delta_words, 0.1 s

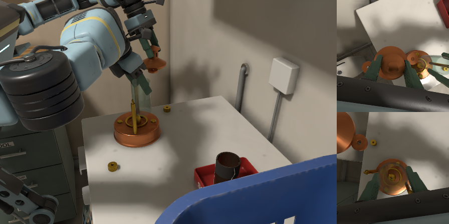R -82 363 733, 35 90 26, 61 -1 -79, 55. L -50 307 875, 38 91 -15, -35 0 -94, 45. Base. Camera 537, 0 52 85, 100 1 0

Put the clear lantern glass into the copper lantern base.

R left 17 down 4 away 6 ccw 2 close 4 L left 1 up 1 close 9 B500500500
